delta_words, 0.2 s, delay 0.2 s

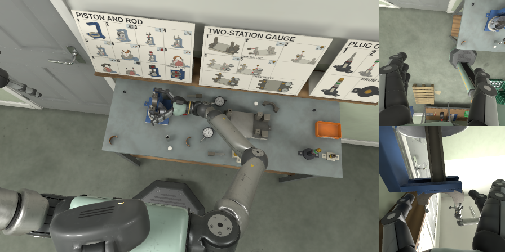R -156 1130 429, -99 -2 13, -13 0 -99, 110, tips 0 -66 145, 23 96 135, 0 62 147, -23 98 133. L -580 798 343, 0 100 0, 99 0 -12, 126, tips 0 76 145, 23 -74 147, 0 -74 147, -23 -74 147. Base. Camera 1307, 0 96 27, 100 0 0

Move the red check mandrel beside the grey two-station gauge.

R right 0 close 3t500503500i500505496m500500500r500504496 L right 0 tipaway 0 B500500500
